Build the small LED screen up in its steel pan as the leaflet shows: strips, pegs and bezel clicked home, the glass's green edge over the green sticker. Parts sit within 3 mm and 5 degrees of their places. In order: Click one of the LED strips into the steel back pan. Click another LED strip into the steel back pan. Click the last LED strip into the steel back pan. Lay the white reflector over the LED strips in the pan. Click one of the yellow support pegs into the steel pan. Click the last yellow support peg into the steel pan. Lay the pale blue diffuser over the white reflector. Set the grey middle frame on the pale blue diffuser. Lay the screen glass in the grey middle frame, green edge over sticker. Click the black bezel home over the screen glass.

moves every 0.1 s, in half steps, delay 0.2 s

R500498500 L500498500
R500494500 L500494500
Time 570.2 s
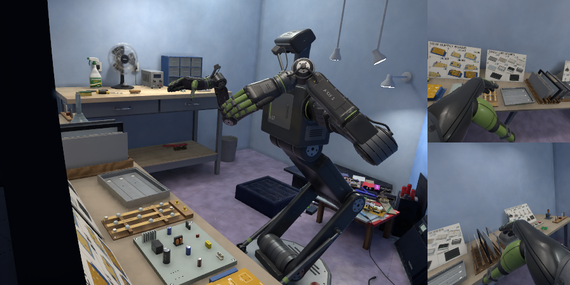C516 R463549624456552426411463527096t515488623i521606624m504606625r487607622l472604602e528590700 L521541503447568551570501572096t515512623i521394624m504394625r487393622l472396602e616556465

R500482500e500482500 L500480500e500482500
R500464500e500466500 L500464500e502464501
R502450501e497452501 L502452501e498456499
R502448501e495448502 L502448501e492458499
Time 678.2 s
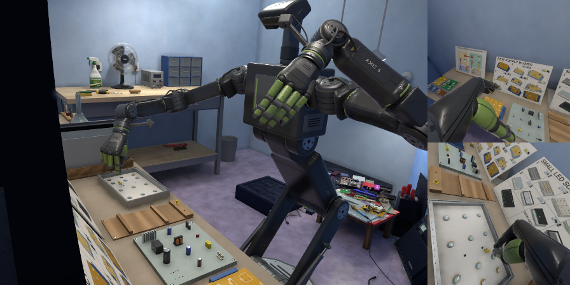C516 R419609521498600500481500402000t514540625i517552626m507544572r490541564l479539558e461558608 L529528420447584514524499597096t515512623i521394624m504394625r487393622l472396602e623532426

R504508502501478498500t500489500i498514501l500500502
R504506500500480500500i498516501m500500502
R502508501500488500500t500494500i499508499r500499501
R501510503i500502499
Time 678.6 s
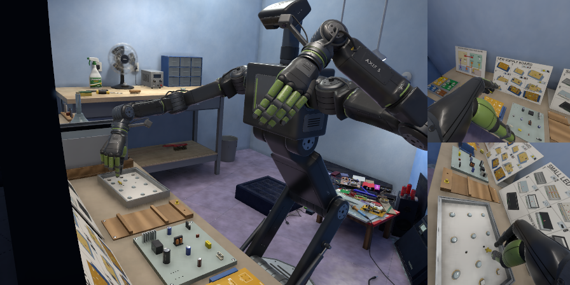C516 R419610521500600500494500400005t515532624i516560627m507543573r490541565l478539559e461559607 L529528420447584514524499597096t515512623i521394624m504394625r487393622l472396602e623532426

R501512503t501500500i500499499
R501514503
R502514501
R502512501
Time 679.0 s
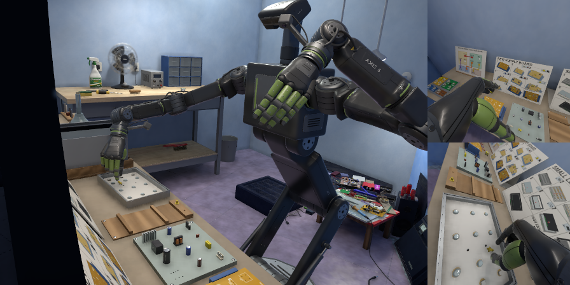C516 R419613521500600500497500400010t515529624i516564626m507544575r490540566l478539560e461560605 L529528420447584514524499597096t515512623i521394624m504394625r487393622l472396602e623532426

R502510501
R499510502t500501500
R499508502
R501506503
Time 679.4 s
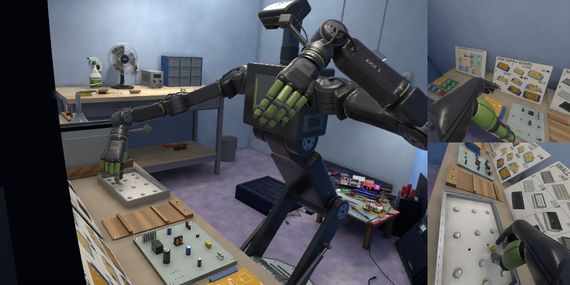C516 R419616521500600500497500400010t515529624i516564626m507544575r490540566l478539560e462561605 L529528420447584514524499597096t515512623i521394624m504394625r487393622l472396602e623532426

R501504503
hold
hold
hold
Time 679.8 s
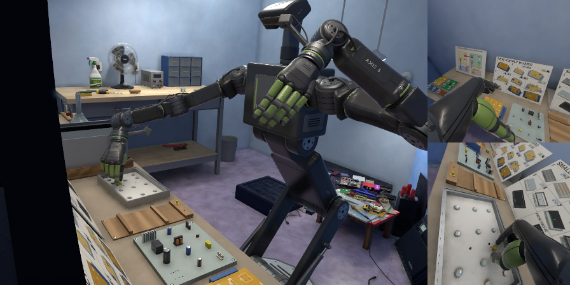C516 R419618521500600500497500400009t515530624i516564626m507544575r490540566l478539560e462562604 L529528420447584514524499597096t515512623i521394624m504394625r487393622l472396602e623532426

Rt500505500i500496500
hold
Rt500505500i500496500
Rt500505500i501495500
Rt500504500
Rt500505500i501495500
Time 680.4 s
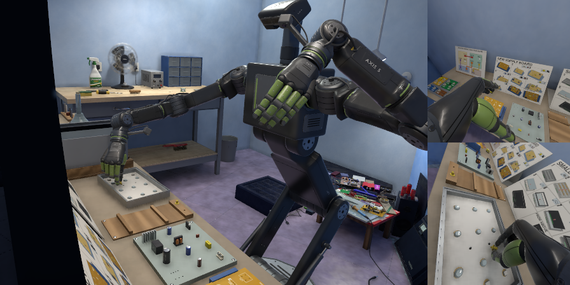C516 R419618521500600500497500400003t515535624i516560626m507544575r490540566l478539560e462562604 L529528420447584514524499597096t515512623i521394624m504394625r487393622l472396602e623532426

Rt500502500i500497500
Rt500504498i500495498m500500499r500500499l501500499
R502498501t501507497i501492497m500500497r500500497l501500497
hold
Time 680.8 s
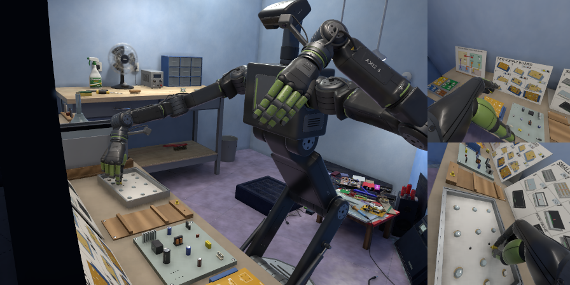C516 R419618521499600500497500400000t515538625i516557626m507544575r490540566l478539560e462562604 L529528420447584514524499597096t515512623i521394624m504394625r487393622l472396602e623532426

Rt500509498i501492498m500500497r500500497
Rm500500497r500500497l500500498
Rt501508498m500500497r500500497l500500498
Rm500500497r500500497l500500498
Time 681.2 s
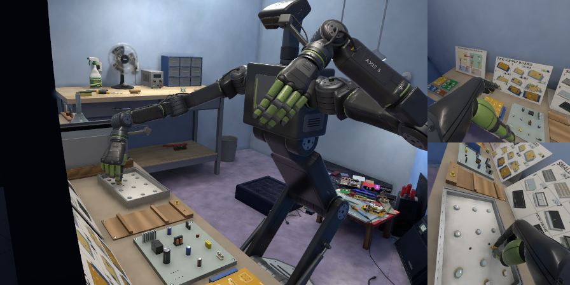C516 R419618521500600500497500400000t515538624i516556626m507544571r490540563l479539557e462562604 L529528420447584514524499597096t515512623i521394624m504394625r487393622l472396602e623532426

Rm500500497r500501497l500501498
R501494503
R501486503m500500497l500501498
R502478501500502500500
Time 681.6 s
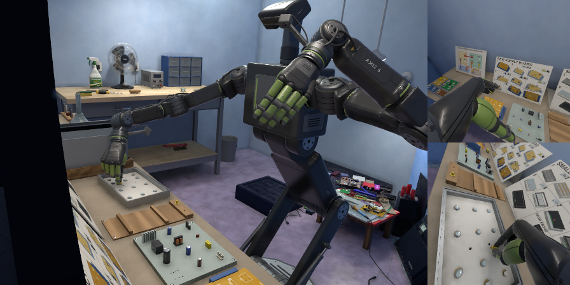C516 R419618521500600500497500400000t515538625i516556626m507544568r490540560l479540554e462562604 L529528420447584514524499597096t515512623i521394624m504394625r487393622l472396602e623532426

R503470499500506500500m500501498r499501499l500501499
R506474496501514503500
R511486494503526503500
R517496490503532503500
